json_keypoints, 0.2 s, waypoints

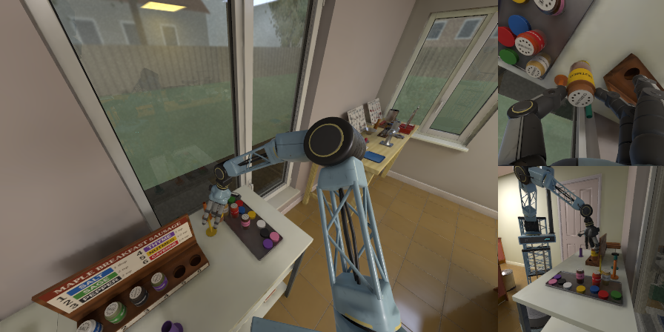R 599 491 218, -1 25 -97, -100 6 2, 48, tips 0 -37 176, 30 99 175, 0 34 177, -30 99 175. Base. Camera 27 219 929, 81 14 -57, 17 -99 0
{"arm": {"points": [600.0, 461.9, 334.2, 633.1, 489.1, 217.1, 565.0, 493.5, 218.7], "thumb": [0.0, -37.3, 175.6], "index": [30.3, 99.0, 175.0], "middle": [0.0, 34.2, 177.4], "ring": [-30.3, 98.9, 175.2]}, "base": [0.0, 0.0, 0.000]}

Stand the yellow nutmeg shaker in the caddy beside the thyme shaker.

{"arm": {"points": [547.0, 466.1, 335.0, 571.2, 494.0, 217.8, 518.0, 496.6, 219.5], "thumb": [0.0, -17.9, 170.6], "index": [30.3, 98.8, 175.1], "middle": [0.0, 5.5, 168.4], "ring": [-30.3, 98.7, 175.3]}, "base": [0.2, 0.0, 0.000]}
